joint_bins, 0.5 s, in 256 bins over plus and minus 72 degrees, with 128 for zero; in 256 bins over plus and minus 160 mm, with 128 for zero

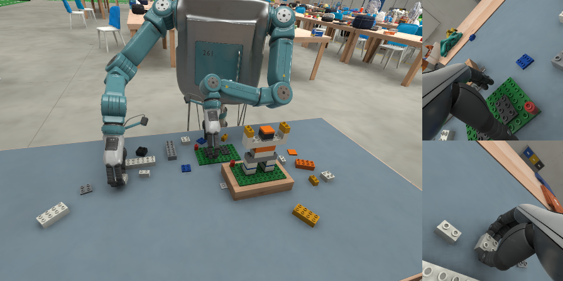R joints 51 29 -47 68 38 -53 18, 631 -246 19, 0 0 -100, 99 16 0, 26, tips 15 27 124, 24 68 125, 6 68 125. L joints 44 7 -69 100 0 -104 84, 445 12 40, 0 0 -100, -94 -33 0, 96, tips 15 12 123, 24 -104 125, 6 -105 125. Torso joints 321. Base. Camera 1096 63 524, -82 -6 -57, -11 99 6

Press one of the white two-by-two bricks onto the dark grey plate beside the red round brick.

128 131 129 139 127 121 132 30 128 128 128 128 128 128 128 128 128 131 142 130 147 137 127 118 172 128 118 128 128 143 128 128 143 128 128 128 128 128
